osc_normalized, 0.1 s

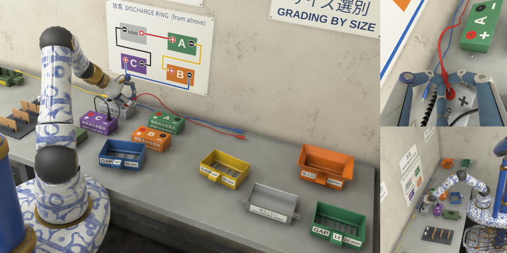R 632 86 918, 56 -51 -65, -73 7 -68, 6, tips 0 -9 131, 12 10 132, -8 -1 130. Base. Camera -572 -617 1690, 79 30 -54, 39 -92 6

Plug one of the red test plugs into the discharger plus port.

[-0.003, 0.007, -0.004, -0.005, 0.001, 0.000, 1.00, 0.000, 0.000, 0.000, 0.000, 0.000, 0.000, 0.000, 0.000, 0.000, 0.000, 0.000, 0.000]
